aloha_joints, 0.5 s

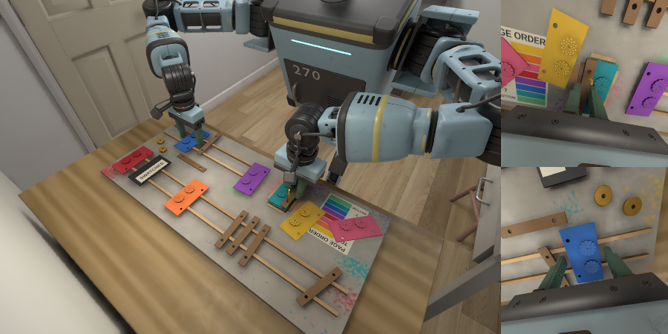R joints 122 59 -106 120 -95 78 -119, 434 -276 30, 0 0 -100, 0 -100 0, 69. L joints 125 31 -108 115 88 -74 83, 436 111 40, 2 1 -100, -1 -100 -1, 16. Torso joints 391. Base. Camera 833 277 561, -55 -43 -72, -60 80 -2
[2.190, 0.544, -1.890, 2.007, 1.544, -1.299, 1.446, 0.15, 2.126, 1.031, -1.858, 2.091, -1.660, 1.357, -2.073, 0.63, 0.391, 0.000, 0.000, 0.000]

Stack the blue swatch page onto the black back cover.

[2.189, 0.540, -1.891, 2.002, 1.548, -1.303, 1.449, 0.28, 2.126, 1.031, -1.858, 2.091, -1.660, 1.357, -2.073, 0.45, 0.391, 0.000, 0.000, 0.000]
